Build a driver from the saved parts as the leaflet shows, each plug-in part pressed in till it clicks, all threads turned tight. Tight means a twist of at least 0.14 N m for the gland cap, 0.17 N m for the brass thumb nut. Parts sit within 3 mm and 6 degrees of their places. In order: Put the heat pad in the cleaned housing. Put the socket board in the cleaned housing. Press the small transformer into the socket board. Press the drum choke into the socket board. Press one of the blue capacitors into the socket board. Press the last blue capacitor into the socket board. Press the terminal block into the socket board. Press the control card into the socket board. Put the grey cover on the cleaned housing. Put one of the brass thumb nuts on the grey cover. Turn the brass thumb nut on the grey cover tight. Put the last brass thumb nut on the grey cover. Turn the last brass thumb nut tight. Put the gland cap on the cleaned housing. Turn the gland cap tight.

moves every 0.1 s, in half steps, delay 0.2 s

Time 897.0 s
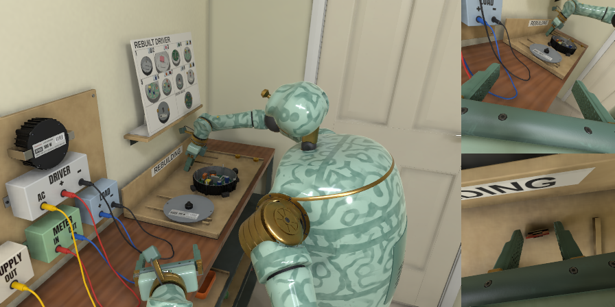C523 R459659583467594508523500597045e547595563 L466627410486518597598490516110e536637325

hold
hold
hold
R506488497500500503500
R513476493501504507500
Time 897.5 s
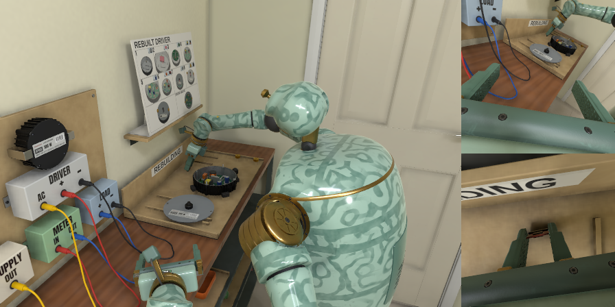C523 R459659583467594508523500597031e547595563 L465627410486518597598490516110e536637325

R535468484504510513500e565472525
R557462475507514521500
R566454470507516524500
R571444469506516523500
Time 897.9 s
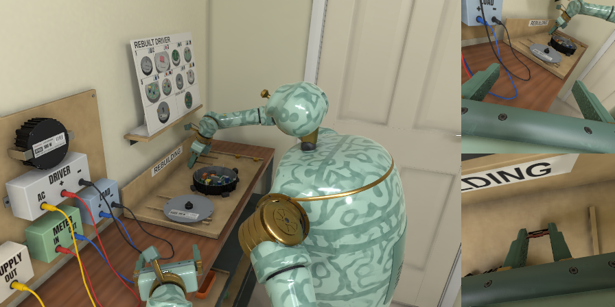C523 R464654581460591512528499596031e554592566 L465627410486518597598490516110e536637325

R571442466504514516500
R571446463503510506500
R572460453497506494500
R571480443493502484500
